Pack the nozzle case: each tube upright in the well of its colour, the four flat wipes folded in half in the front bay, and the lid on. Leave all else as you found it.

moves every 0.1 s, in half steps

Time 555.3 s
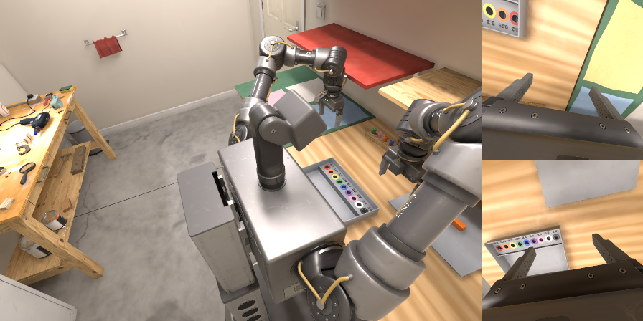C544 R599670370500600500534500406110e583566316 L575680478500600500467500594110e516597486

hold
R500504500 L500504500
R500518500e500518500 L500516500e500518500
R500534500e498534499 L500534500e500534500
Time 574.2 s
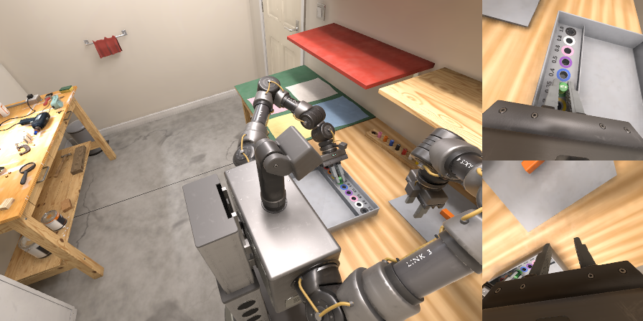C544 R609683356500600500499500400044e594591297 L573710411522569432405500469014e509640495

hold
hold
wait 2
L500500500500500500513
hold
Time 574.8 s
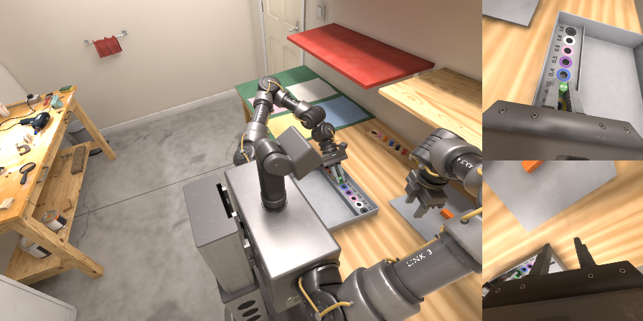C544 R609683356500600500499500400044e594591297 L573710411522570432405500469014e509640495

hold
hold
L500496500
L499488502
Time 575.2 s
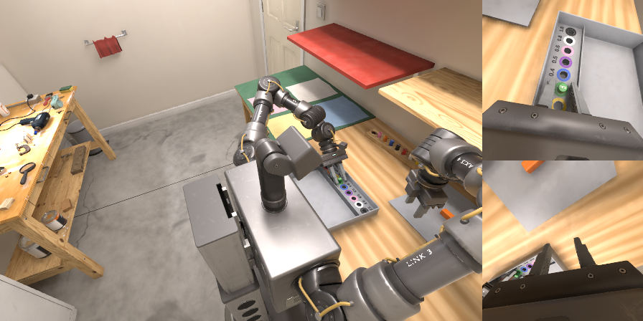C544 R609683356500600500499500400044e594591297 L573709411522570432405500469027e509640495

L502474504
L508458512500496500500
L522450520500492500500
L551460533500482500500
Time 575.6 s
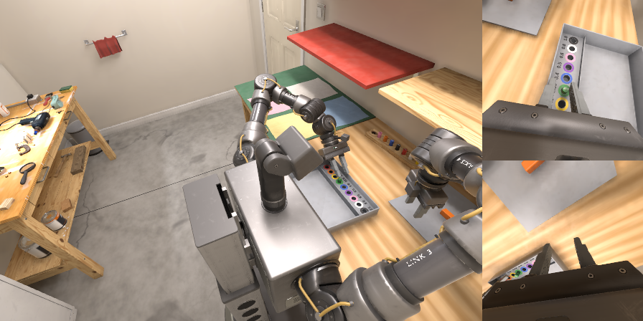C544 R609683356500600500499500400044e594591297 L576701414525569433406500465027e506637495

L570476543500472500500
L569490548500466500500e505496497
L554498545500464500500e498498499
L544502545500464500500e493500502
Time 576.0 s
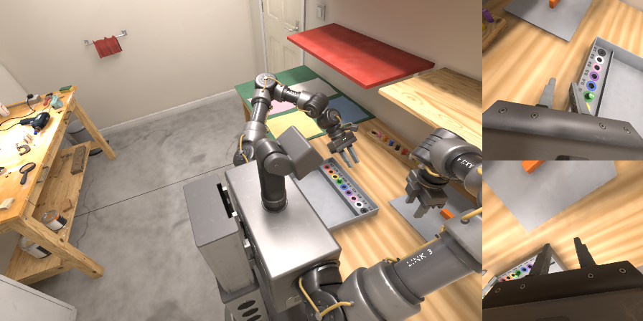C544 R609683356500600500499500400044e594591297 L590699424541570441418500443027e507636495

L542502544500464500500
L544504545500464500500
L542506544500464500500
L539504544501464498500
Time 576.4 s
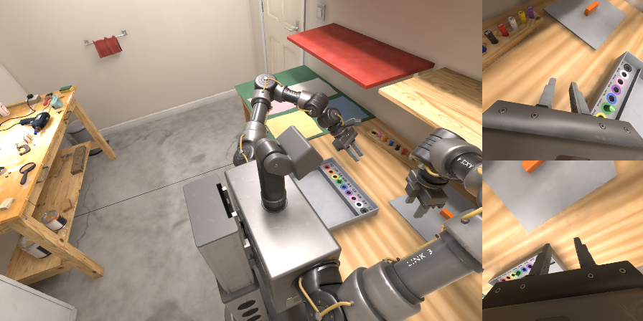C544 R609683356500600500499500400044e594591297 L598700432553570452433499426027e507637495

L539502544501464498500
L541502545500464500500
L541504545500464500500
L539504547500464500500e519492492
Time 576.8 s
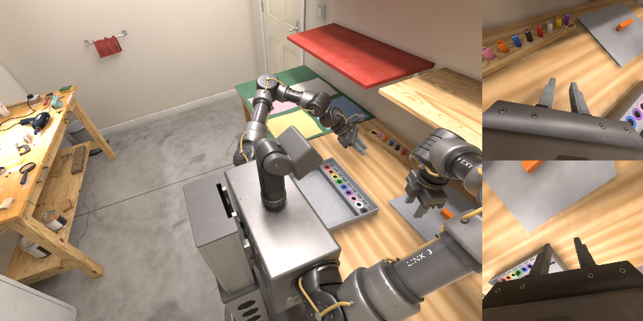C544 R609683356500600500499500400044e594591297 L606700442564570467455499411027e509637494

L538504545500464500500e523490490
L538502545501464498500e527490488
L538504545501464498500
L538504545500464500500
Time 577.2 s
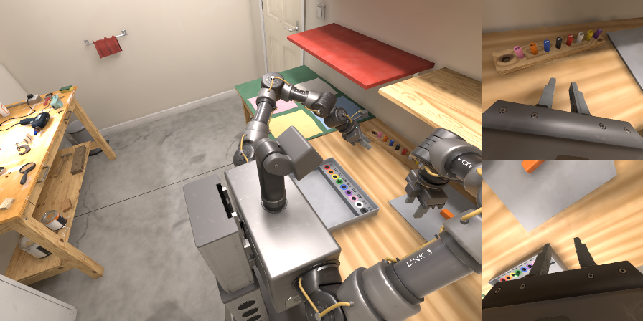C544 R609683356500600500499500400044e594591297 L615701453571569488483500401027e514635492

L538504545500464500500
L538504545500464500500
L536504544500464500500
L535504546502462501500
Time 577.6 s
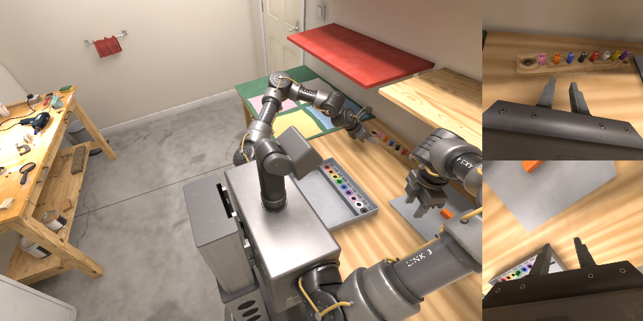C544 R609683356500600500499500400044e594591297 L623702463572570506510499400027e521634489

L535504546502462501500
L535502546501464498500
L535506543501468498500e545492472
L534514537500476500500
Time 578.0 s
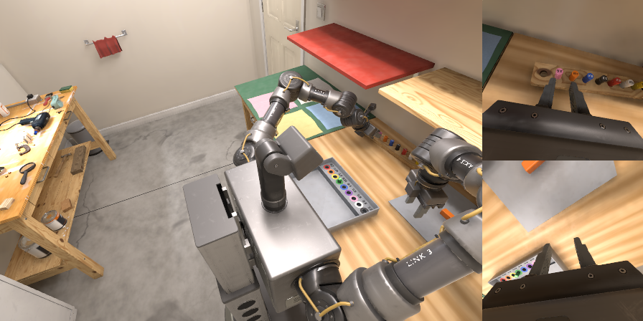C544 R609683356500600500499500400044e594591297 L630703472568569523532499405027e531633484

L536520529500484500500
L532526521500492500500
L528526512
L518520509
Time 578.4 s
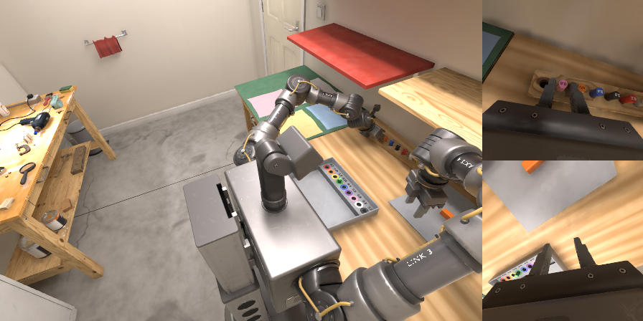C544 R609683356500600500499500400044e594591297 L637708476566570528539499408027e538636480

L512510504
hold
hold
L500498500
hold
hold
L500498500
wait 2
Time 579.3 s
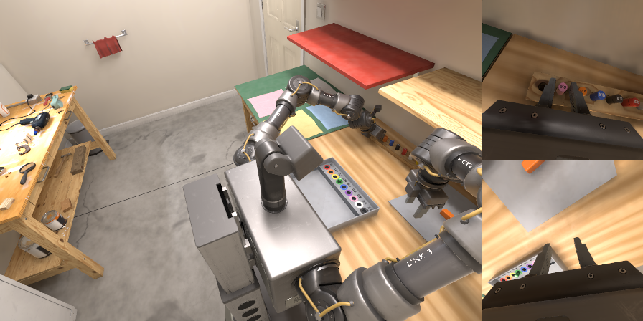C544 R609683356500600500499500400044e594591297 L639710477566569528539500408027e539637480

L500500500500500500495
hold
hold
L500500500500500500495
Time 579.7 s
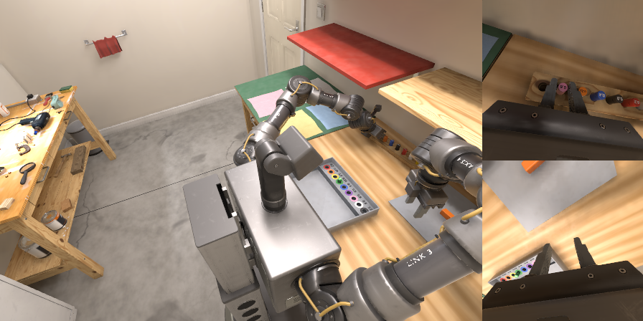C544 R609683356500600500499500400044e594591297 L639710477566569528539499408017e539637480

hold
L498498499500500500495
hold
L500500500500500500495
hold
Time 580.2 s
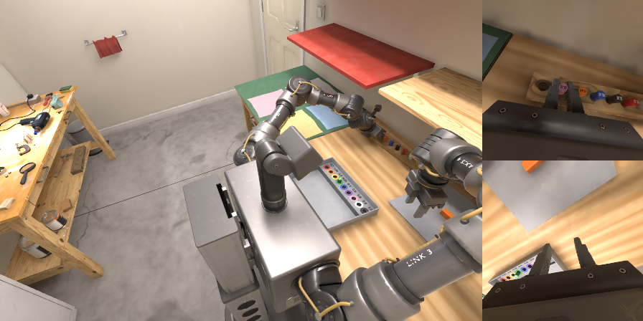C544 R609683356500600500499500400044e594591297 L639710477566570528539499408015e539637480

L500500500500500500495
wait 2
L500492500
L500482500
L500472500
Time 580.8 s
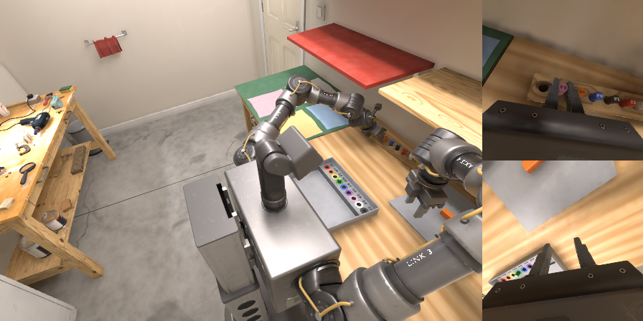C544 R609683356500600500499500400044e594591297 L639707477566569528539500408014e539636480

L498470496
L492476491500504500500
L481484482502508501500
L465484464500518500500
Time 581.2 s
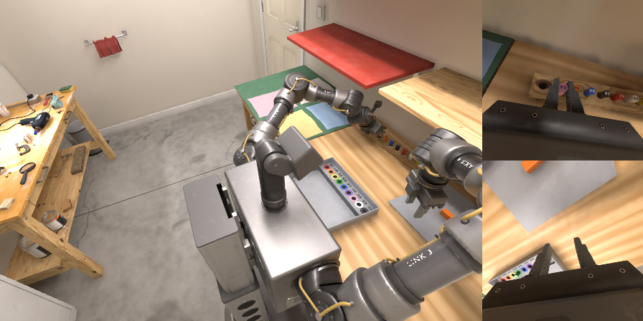C544 R609683356500600500499500400044e594591297 L637703475567570526536500407014e537633480

L450478447500526500500
L445478438500532500500e450484524
L451482433500534500500e453486521
L461490430499536502500
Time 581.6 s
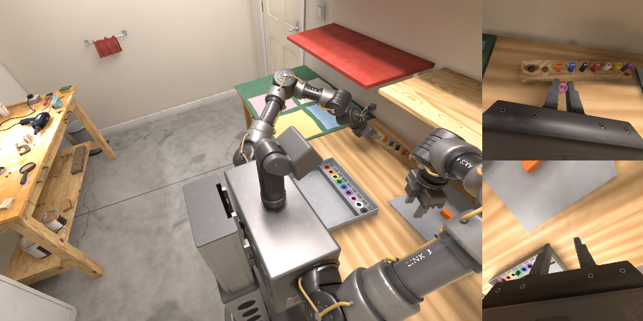C544 R609683356500600500499500400044e594591297 L626699463571569511515500401014e526630486

L467496433499536502500
L469496432500536500500
L469496432500536500500
L471494431500536500500
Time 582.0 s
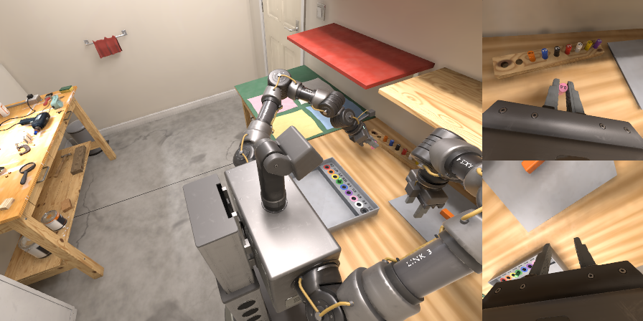C544 R609683356500600500499500400044e594591297 L619698447571570490486500401014e521631488

L469496432500536500500
L469496432500538500500e488500506
L468496434499536502500e493498502
L468496431497536500500e497498500
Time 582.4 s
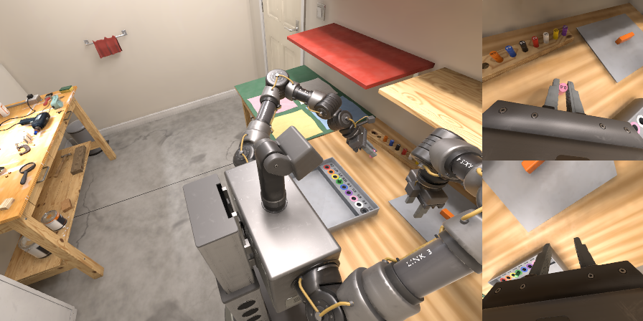C544 R609683356500600500499500400044e594591297 L613697434567570474463500407014e519631489

L468496431498536499500
L467496433500536500500
L465496434500536500500
L465496434500536500500
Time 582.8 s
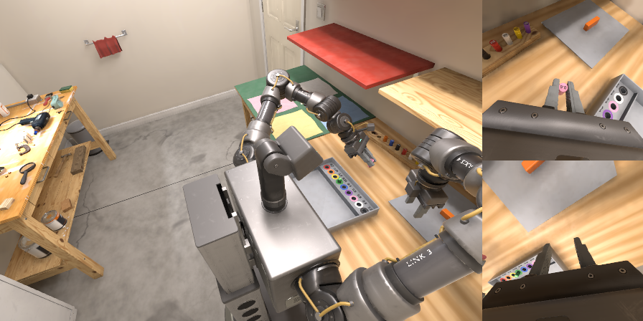C544 R609683356500600500499500400044e594591297 L606696420558569457440500420014e520631489

L467496433500536500500
L467496433499536502500
L465496434499536502500
L466496437500536500500
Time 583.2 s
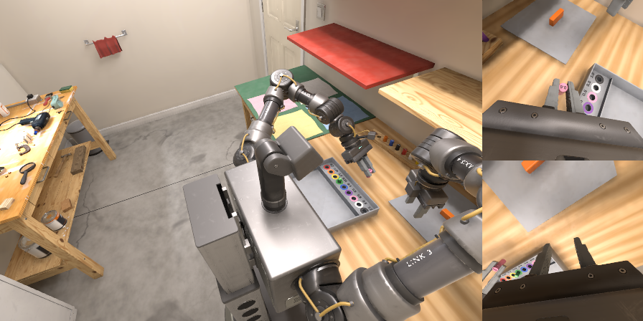C544 R609683356500600500499500400044e594591297 L598695405544570443421500439014e524631487

L463496437500536500500e526488483
L453498440500534500500e522490485
L442504444500532500500e516496490
L438516456500526500500e510506497
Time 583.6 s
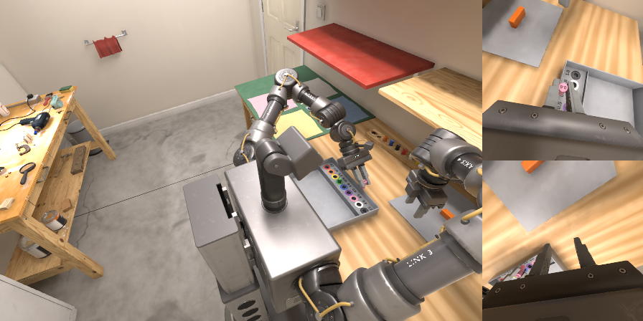C544 R609683356500600500499500400044e594591297 L587696391527570434407500463014e528629484

L444524468500520500500e507512501
L464534481e508520503
L487540494499504502500e509528505
L497534500e509522502
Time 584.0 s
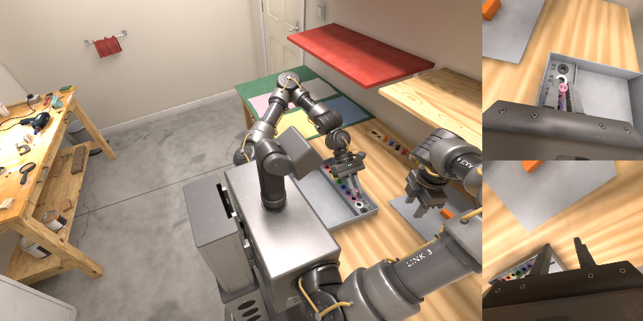C544 R609683356500600500499500400044e594591297 L580703388522569431405499469014e530633485

L500522500
L500510500
hold
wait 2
L500502500
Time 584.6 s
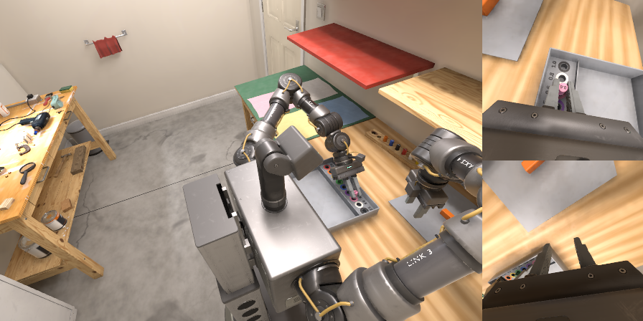C544 R609683356500600500499500400044e594591297 L580705388522570432405500469014e531635485

L500504500
L500506500
L500508500
L500508500
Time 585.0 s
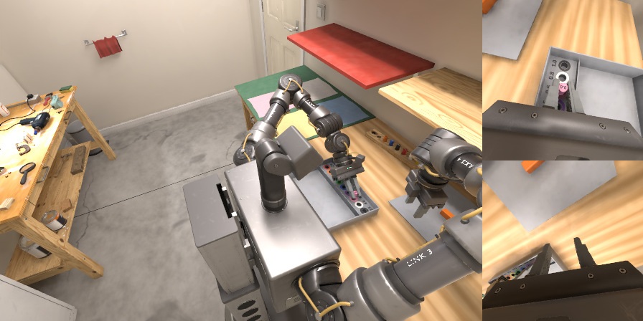C544 R609683356500600500499500400044e594591297 L580706388522570432405499469014e531636485

L500508500
L500508500
L500510500
L500510500
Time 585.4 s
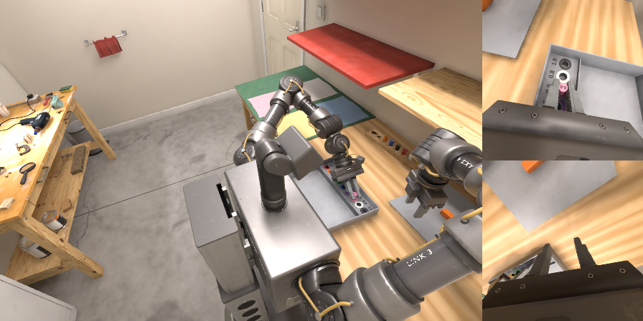C544 R609683356500600500499500400044e594591297 L580708388522570432405500469014e532638485

L500508500
L500504500
hold
L498500499
hold
L500500500500500500513
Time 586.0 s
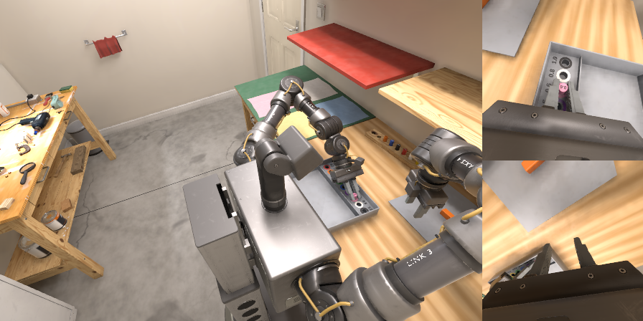C544 R609683356500600500499500400044e594591297 L580709388522570432405500469014e532638485

hold
hold
hold
L500498500
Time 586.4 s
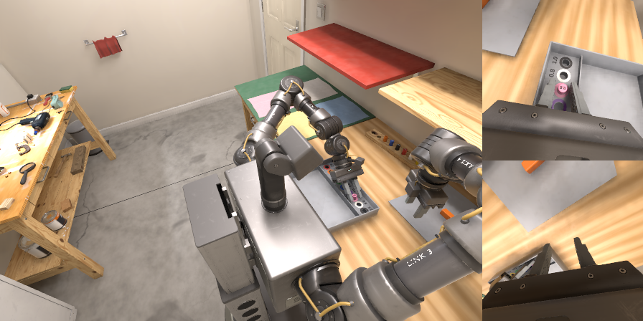C544 R609683356500600500499500400044e594591297 L580709388522570432405500469027e532638485

L499490502
L499476504
L505460509500496500500
L519450518500492500500
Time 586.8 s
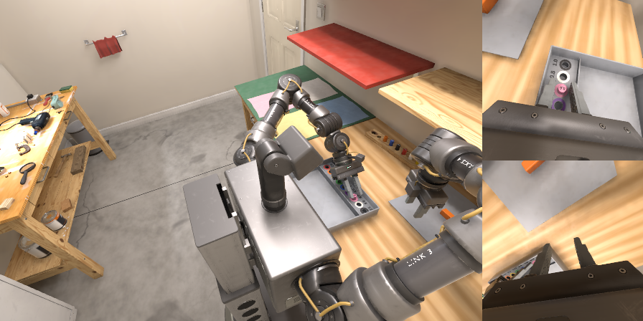C544 R609683356500600500499500400044e594591297 L581705389523569432405500468027e530636485

L545458533500484500500e482470501
L568474544500474500500
L567488551500468500500
L555496554500466500500
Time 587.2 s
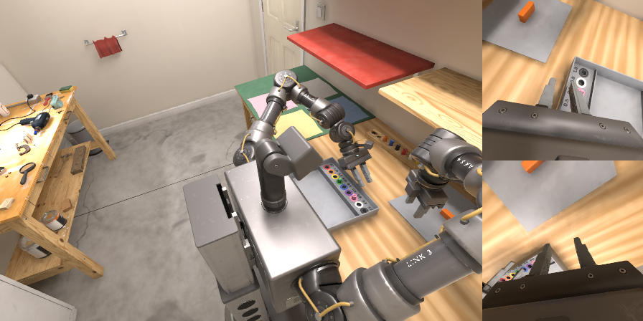C544 R609683356500600500499500400044e594591297 L593698398534570437412499453027e527632486

L543502555501464498500
L539504557501464498500
L538504555500464500500
L539504557500464500500e488496506
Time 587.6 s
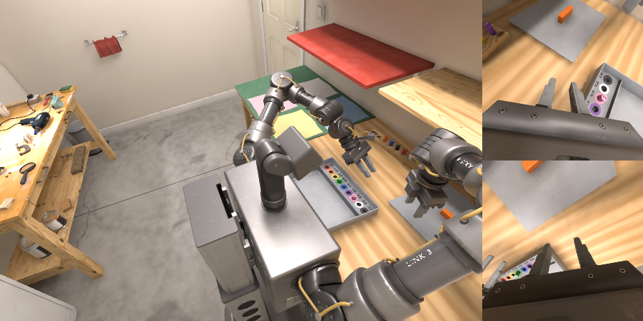C544 R609683356500600500499500400044e594591297 L600699408547569446425500434027e524633488

L536504557500464500500
L536504557500464500500
L536504557500464500500
L538504558501462498500
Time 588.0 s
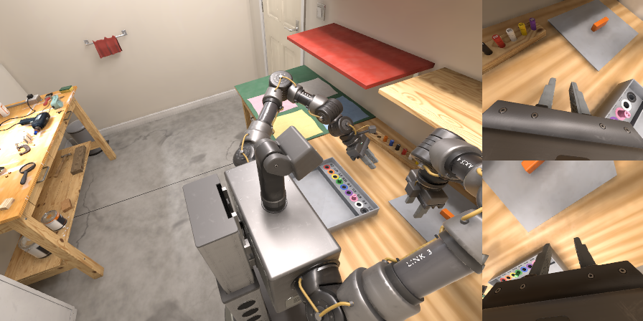C544 R609683356500600500499500400044e594591297 L609700422561569462448499415027e522633488

L536504557501464498500
L536504557502464501500
L535504556500464500500
L536504557500464500500e517490488
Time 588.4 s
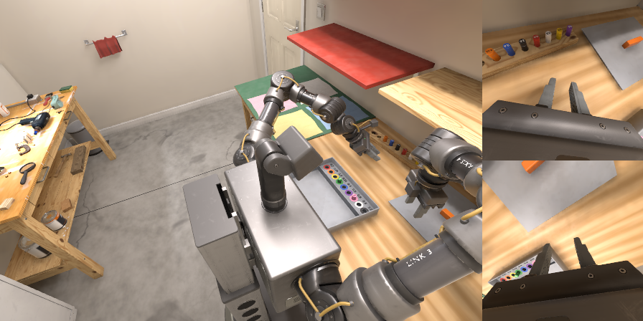C544 R609683356500600500499500400044e594591297 L617701434569569480472500404027e524633488

L534504557500464500500
L534502557500464500500
L534502557500464500500
L534504557502464501500
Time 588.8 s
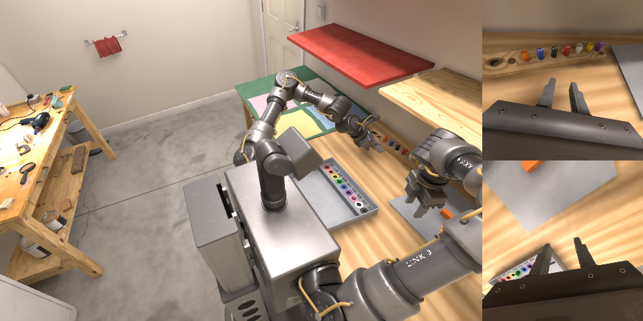C544 R609683356500600500499500400044e594591297 L624701445572570496495499400027e529632485

L532504559503464500500
L531504558501464498500
L531504558500464500500
L532504556500464500500e542492470
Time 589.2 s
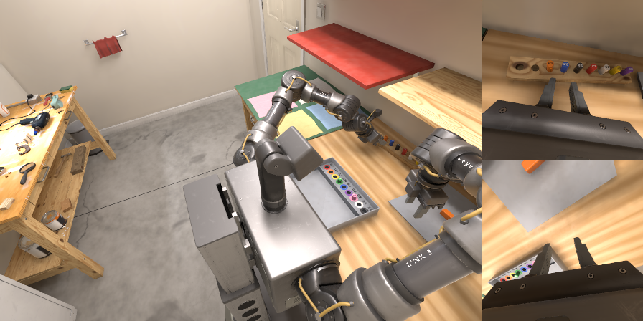C544 R609683356500600500499500400044e594591297 L631702458570569515521499402027e535631481

L535510546500472500500
L535520536502482501500
L531528525
L528526517501496498500
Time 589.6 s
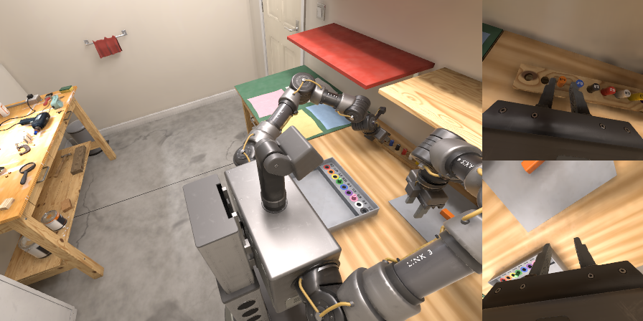C544 R609683356500600500499500400044e594591297 L639706468566570528539500408027e543633476

L521520509
L513510506
L506504502
hold
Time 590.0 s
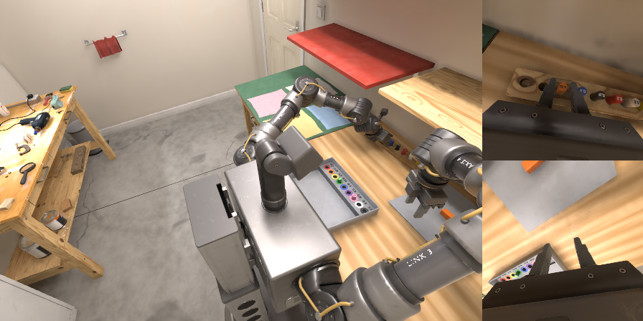C544 R609683356500600500499500400044e594591297 L642709469566569528539500408027e545636475

hold
hold
L501500498500502500495
hold
L500500500500500500495
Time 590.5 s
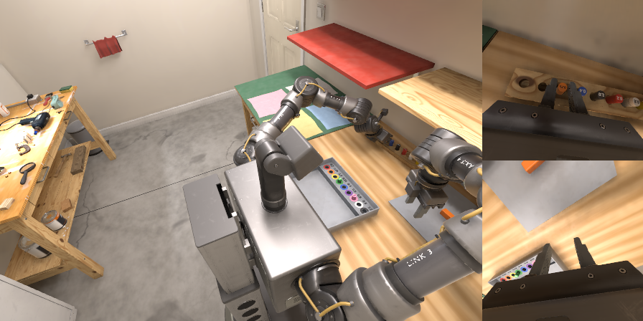C544 R609683356500600500499500400044e594591297 L642710469566569528539500408022e545636475

L497498500500500500495
L498498499
L500500500500500500495
hold
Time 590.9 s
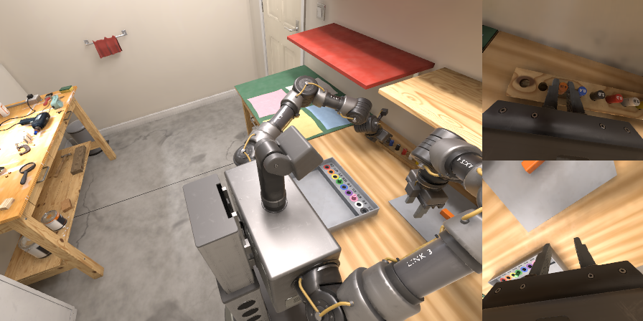C544 R609683356500600500499500400044e594591297 L642709469566569528539500408015e545636475

L500500500500500500495
hold
L500500500500500500495
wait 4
L500502500
hold
hold
L500494500
L500486500
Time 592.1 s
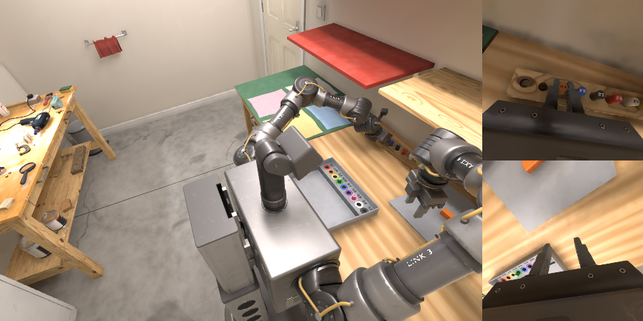C544 R609683356500600500499500400044e594591297 L642709469566569528539500408015e545636475

L500474500
L497468498
L489474494500504500500
L479482488500508500500
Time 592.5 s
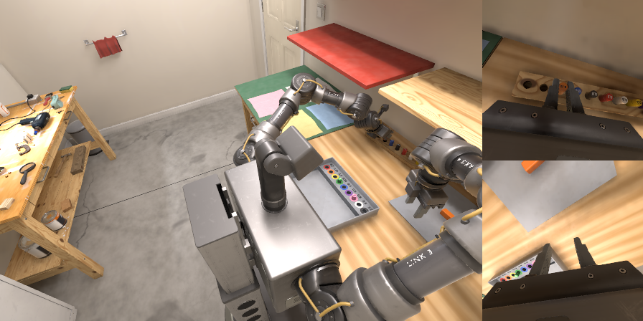C544 R609683356500600500499500400044e594591297 L641703468567569527537500407015e543633476

L458484479500518500500
L442480470500526500500e440482537
L436478465500532500500
L437482463500536500500
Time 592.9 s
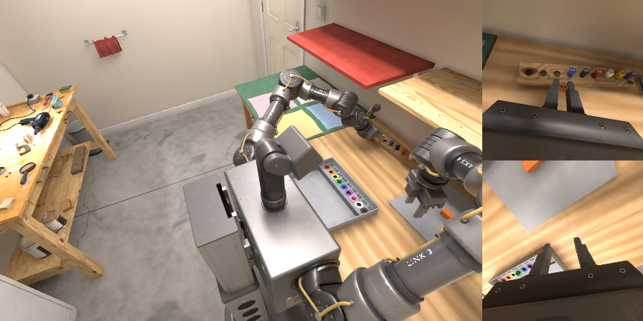C544 R609683356500600500499500400044e594591297 L629699462571569514518500402015e532630482

L446488468499536502500
L454494468499536502500
L458496469500538500500
L458496469500536500500
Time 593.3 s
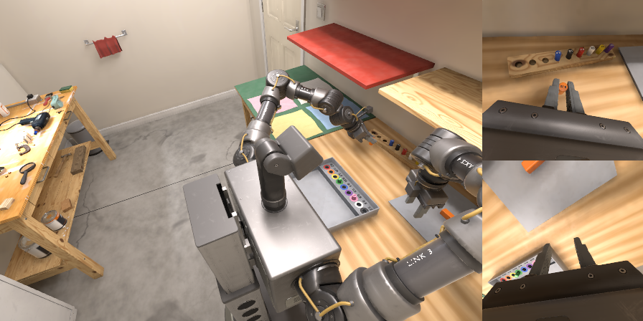C544 R609683356500600500499500400044e594591297 L619698455572570494492500400015e519632489

L457496471500536500500
L455496470500536500500e454506517
L457496471500536500500
L457496471499536502500
